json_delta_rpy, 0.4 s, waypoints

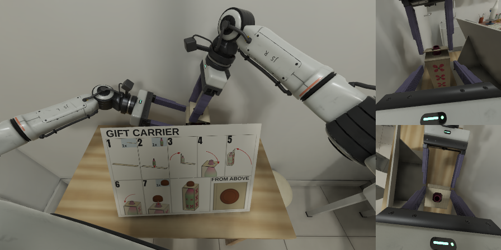R 525 102 216, -9 32 -94, 97 26 0, 80. L 516 138 167, 24 -90 -37, -97 -26 0, 100. Base. Head 15 49. Camera 145 20 578, 64 17 -75, 26 -97 0

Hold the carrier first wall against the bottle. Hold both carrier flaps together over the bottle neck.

{"right": {"position": {"x": 1.9, "y": 0.5, "z": -16.0}, "rotation": {"roll": 14.0, "pitch": 3.3, "yaw": 0.4}, "grip": 0.60}, "left": {"position": {"x": -8.3, "y": 70.2, "z": -10.0}, "rotation": {"roll": 7.8, "pitch": 4.7, "yaw": 9.3}, "grip": 0.73}, "base": {"forward": 0.3, "left": -0.1, "turn_left": 0.0}, "head": {"pan": -0.2, "tilt": -0.1}}
